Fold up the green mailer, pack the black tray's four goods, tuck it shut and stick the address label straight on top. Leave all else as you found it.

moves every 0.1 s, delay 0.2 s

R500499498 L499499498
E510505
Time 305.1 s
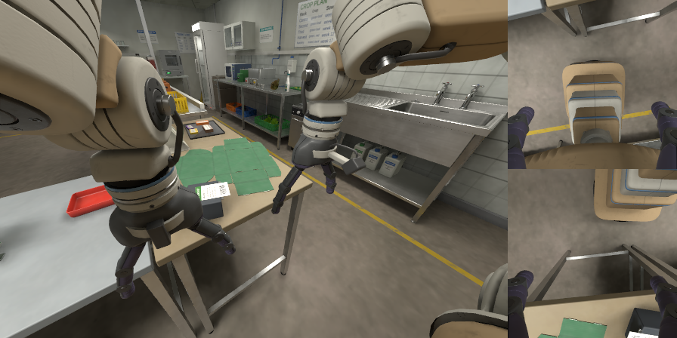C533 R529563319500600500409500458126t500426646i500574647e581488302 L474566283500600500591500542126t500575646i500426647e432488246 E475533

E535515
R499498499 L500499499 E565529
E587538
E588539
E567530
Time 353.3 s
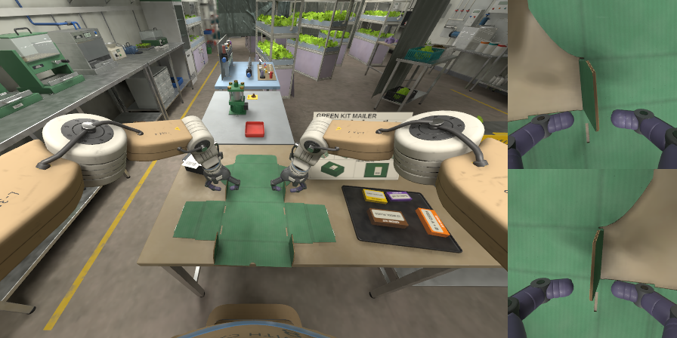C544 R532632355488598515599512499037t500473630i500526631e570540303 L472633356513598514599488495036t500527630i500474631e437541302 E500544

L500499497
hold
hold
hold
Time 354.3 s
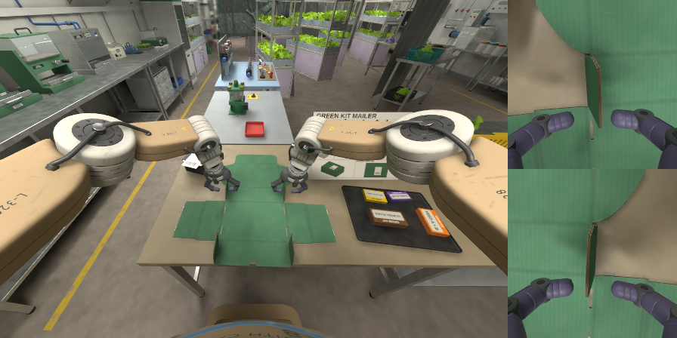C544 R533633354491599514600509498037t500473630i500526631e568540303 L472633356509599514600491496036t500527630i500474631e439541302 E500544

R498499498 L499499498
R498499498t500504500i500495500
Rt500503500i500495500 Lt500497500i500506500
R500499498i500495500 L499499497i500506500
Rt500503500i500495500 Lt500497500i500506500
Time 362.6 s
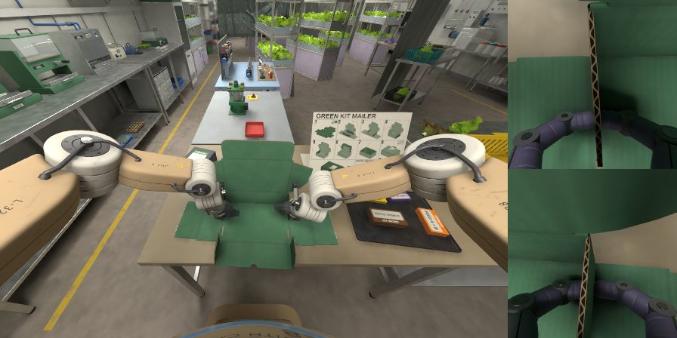C544 R534646344492584553600509502000t500493629i500507630e582549302 L472647337501595531600500497001t500513629i500496630e429548303 E500544

L500487490502500500500t500512501i500484500
L500478479504500500500t500502500i500492500
L500472467506500500500t500496500i500499500
L500471458508500500500
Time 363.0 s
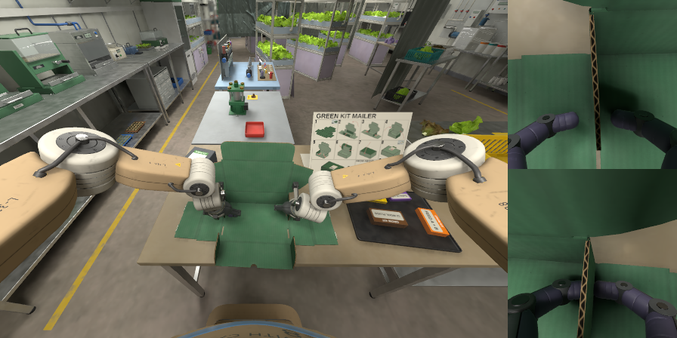C544 R534646344492584553600509502000t500493629i500508630e582549302 L471644335501594533600500497033t500527630i500478630e428547303 E500544

L499478455509500500500e512489501
L499486457509500500500e528487501
L499492464508500501500e540487500
L499495471506500501500e542488497
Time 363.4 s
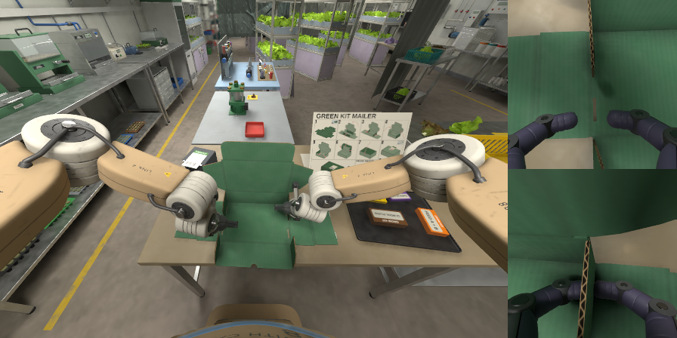C544 R534646344492584553600508502000t500493629i500508630e582549302 L472634319502590543600499497028t500523630i500478630e428541303 E500544

L499497482504500501500
hold
hold
hold
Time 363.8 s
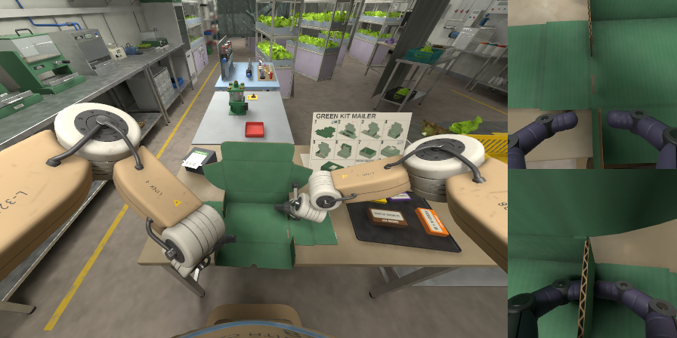C544 R534646344492584553600509502000t500493629i500507630e582550302 L471633309502586550600500496028t500522630i500478630e442537303 E500544

hold
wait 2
L500499500
hold
hold
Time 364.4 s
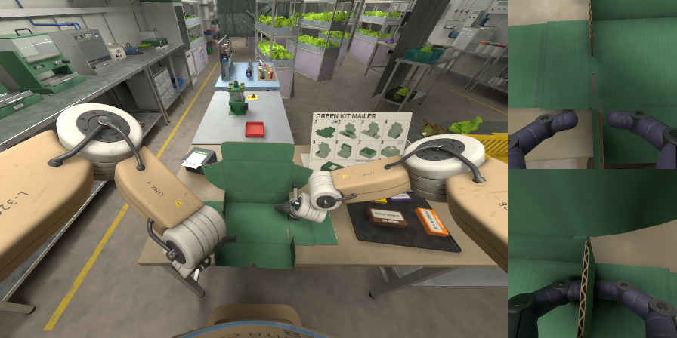C544 R534646344492584553600509502000t500493629i500507630e582550302 L471633309501586550600500497028t500522630i500478630e443537302 E500544

hold
Lt500496500i500504500
Le501496500
Li500504500
Lt500497500i500504500
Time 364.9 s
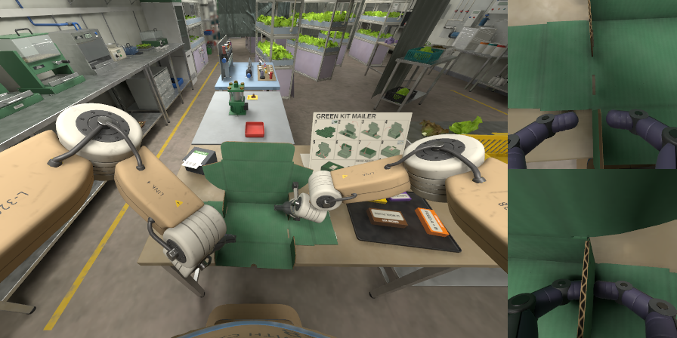C544 R534646344492584553600509502000t500493629i500507630e582550302 L471633310501587550600500497025t500521630i500479630e443537302 E500544

Li500504500
Lt500497500i500504501
Lt500497500i500504501
Lt500496500i500505500
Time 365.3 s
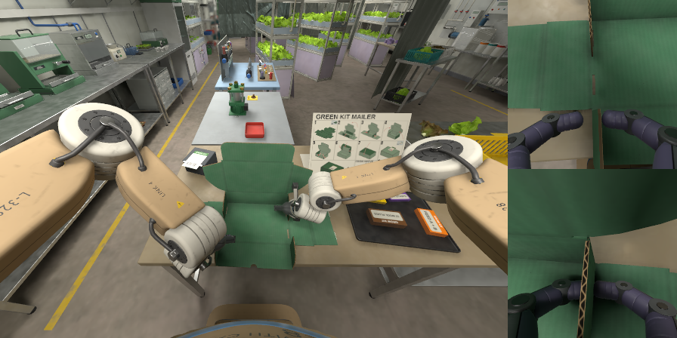C544 R534647344492584553600509502000t500493629i500507630e582550302 L471634310501586550600500497017t500517630i500484630e444537302 E500544

Li500505500
Lt500496500i500505500
Lt500496500i500505500
Lt500496500i500505500
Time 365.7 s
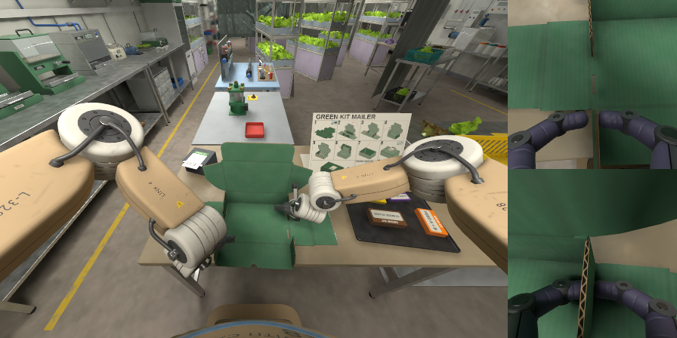C544 R534647344492584553600509502000t500493629i500507630e582550302 L471634310501587550600500497008t500513630i500489631e444537302 E500544

Lt500496500i500505500
Lt500501499i500501499
Lt500496497i500507495
Lt500492493i500514489
Lt500488492i500518487
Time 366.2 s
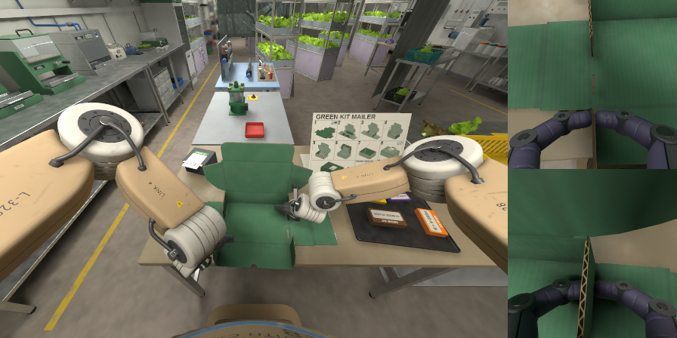C544 R534647344492584553600509502000t500493629i500507630e582550302 L471633310501587550600500497000t500510631i500493632e444537302 E500544

hold
Le500497500
Li500518488e502495499
L500498499500500499500
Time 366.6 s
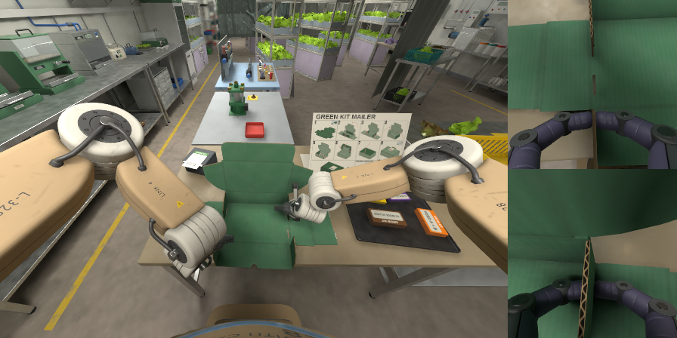C544 R534647344492584553600509502000t500493629i500507630e582550302 L471634310501587550600501497000t500509629i500494630e444537302 E500544

hold
hold
hold
hold
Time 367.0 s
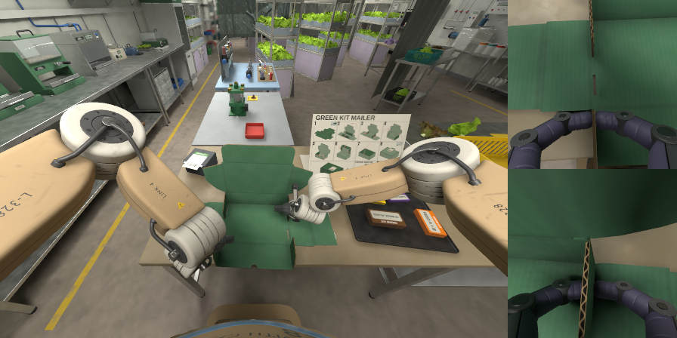C544 R534648344492584553600508502000t500493629i500507630e581551302 L471635310502587550600500497000t500509629i500494630e444537302 E500544

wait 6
L500499498
L500500499499501500500
L500502499
L500503500497500500500
L500503500495500500500
L500503503491500500500
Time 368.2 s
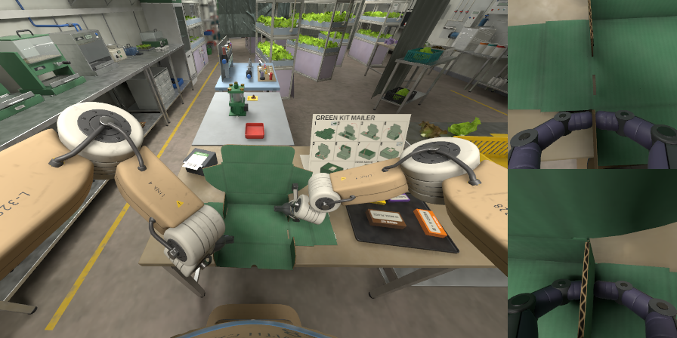C544 R534648344492584553600508502000t500493629i500507630e581551302 L471635310502587549600500496000t500509629i500494630e443537302 E500544

L500502506486500500500e468499504
L500501509483500500500
L500502512484500500500
L501502516487500500500
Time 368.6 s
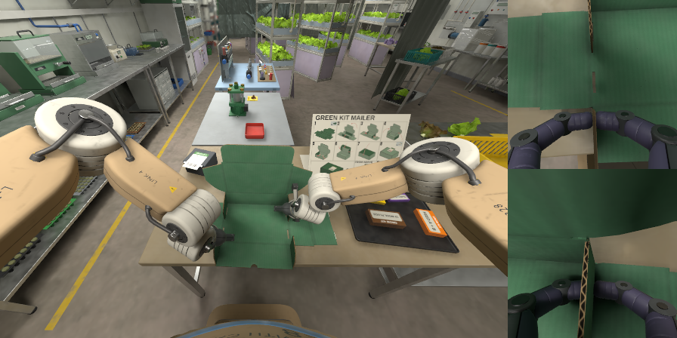C544 R534647345492584553600509502000t500493629i500508630e581550303 L471635311501592539600500496000t500509628i500494629e435535303 E500544

L501504517490500500500
L501506518
L500508518
L500510517
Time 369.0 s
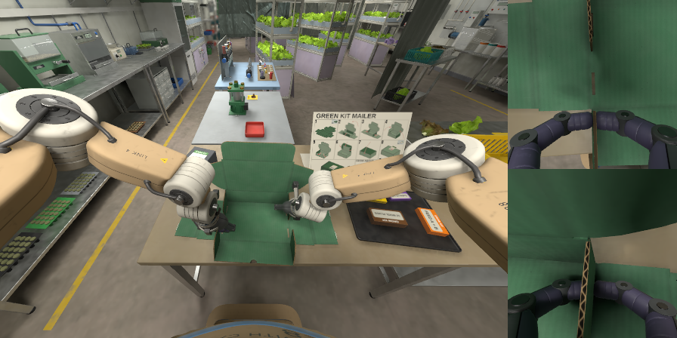C544 R534646345492584553600508502000t500493629i500508630e582549303 L471633316501598521600500496000t500509628i500494629e429532303 E500544

L501513516
L501514514502500499500
L501515512
R499503498502499501500 L500515510
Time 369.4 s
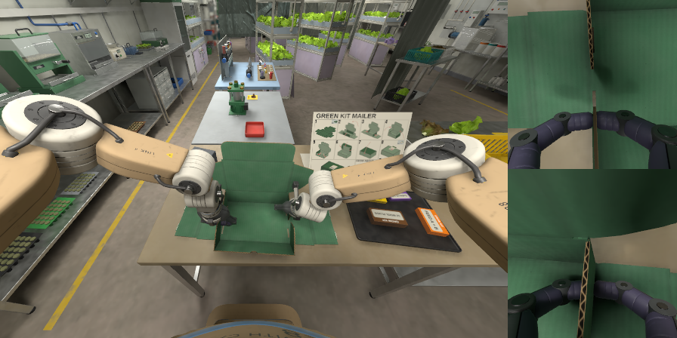C544 R534646345492584553600508502000t500493629i500508630e582549302 L472637323501598519600500496000t500509629i500494629e429535303 E500544

R499505498505499502500 L500515508
R499505497508499502500e509513496 L501515506i500517490
R499505497510499502500e508516495 L501515504
R499505497512499501500e505517495 L500512503
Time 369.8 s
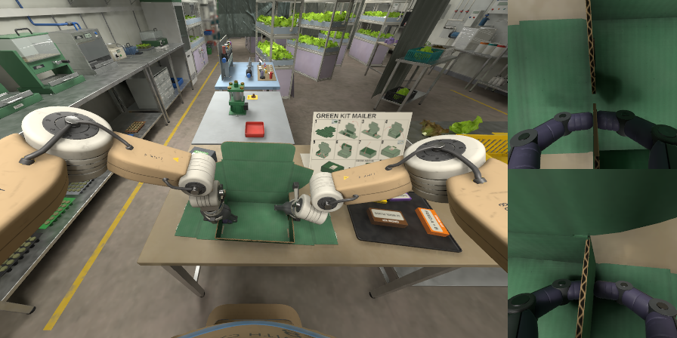C544 R534646345491582556600509503000t500493629i500508630e583550302 L472642327501598520600500496000t500509629i500494629e430539303 E500544

R499505497513499500500e503518495 L500508501
R499505497513499499500e499516496
R499504497512500500500e495512498
R499504497508500500500e492506500 L500501500
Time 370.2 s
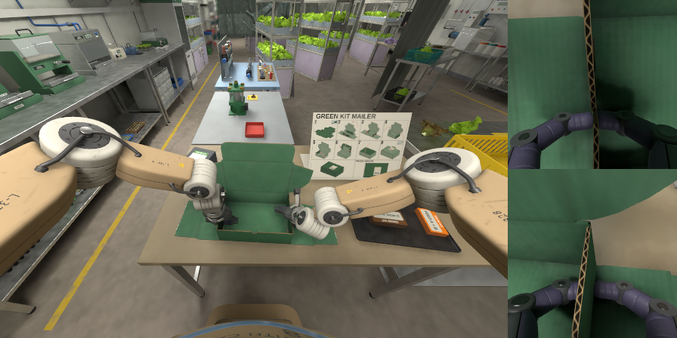C544 R534646345490572569599510505000t500493629i500508630e585556300 L472647329501598520600500495000t500509629i500495629e431543303 E500544

hold
hold
hold
R499504497504499500500 Lt500488492i500516491
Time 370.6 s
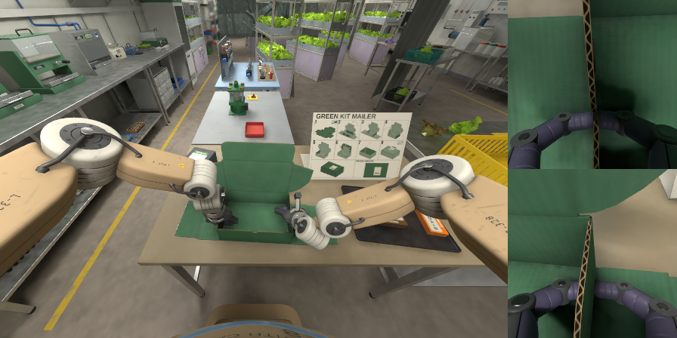C544 R534646345490566575599509505000t500493629i500508630e586559300 L472647329501598520600499495000t500509629i500495629e431543303 E500544

Lt500494496i500509496
L500500500t500501500i500501500
L500499500t500502500i500498500
L500498499t500504500i500496500
Lt500510501i500488501
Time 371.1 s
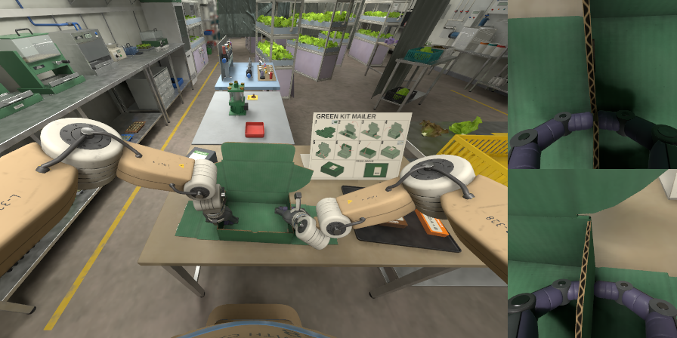C544 R534646345490566575599509505000t500493629i500508630e586559300 L472647329502598521600499495000t500510629i500495629e431543303 E500544

L500497499t500518500i500480501
L500490500501500500500t500513500i500483501
L500478500504500500500t500506500i500490501
L500465501507500500500
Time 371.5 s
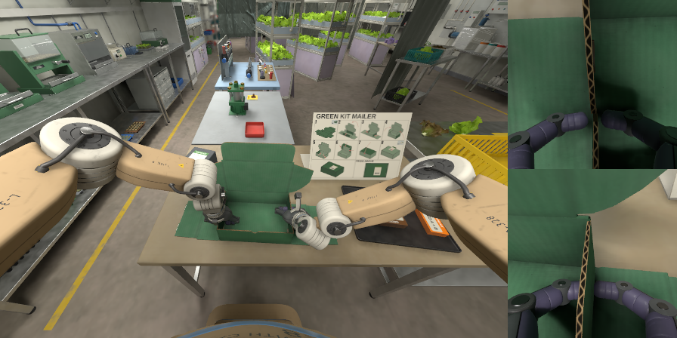C544 R534646345490566575599509506000t500493629i500508630e586558300 L472647329502598521600499496019t500520630i500485630e431543303 E500544

L500453502510500500500
L494452505509497499500i500499500
L484459508506493496500
L475471511502488493500
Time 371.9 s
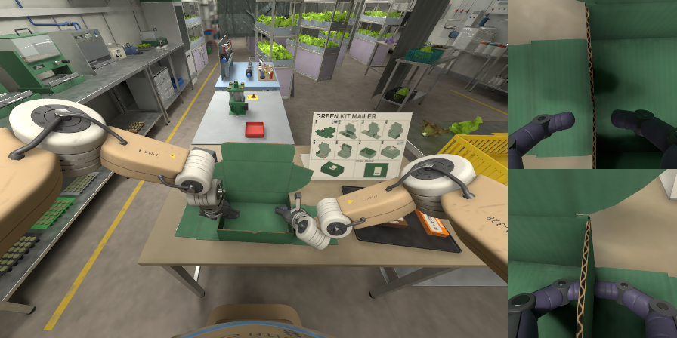C544 R534646345490566575599509506000t500493629i500508630e586558300 L472634330502596529600499496035t500526630i500475630e429534303 E500544

L470485513499485491500
L465495514497484491500
L460502514496483491500e459505489
L456509513496485491500e459510487
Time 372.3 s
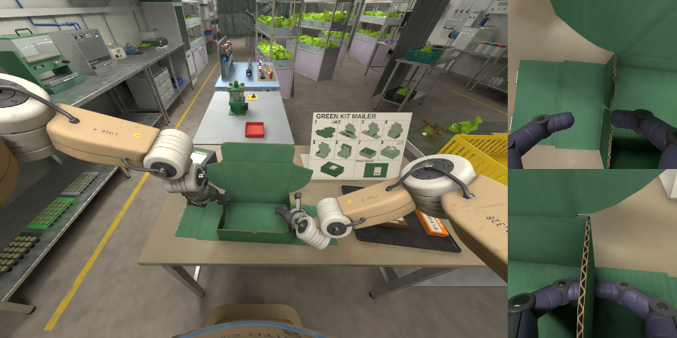C544 R534646345490566575599509506000t500493629i500508630e586558300 L464622334505594535599491510035t500526630i500474630e416527301 E500544

L454518512498490493500e463516487
L457527509499495497500
L462532506500498499500
L472534503
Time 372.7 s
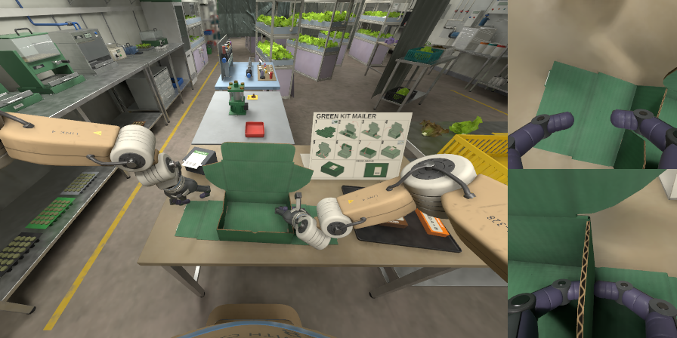C544 R534646345490566575599509506000t500493629i500508630e586558300 L447626340510594531593480530035t500526630i500474630e400530295 E500544

L484533501
L493529500e499526499
L499523500e502523500
L500515499
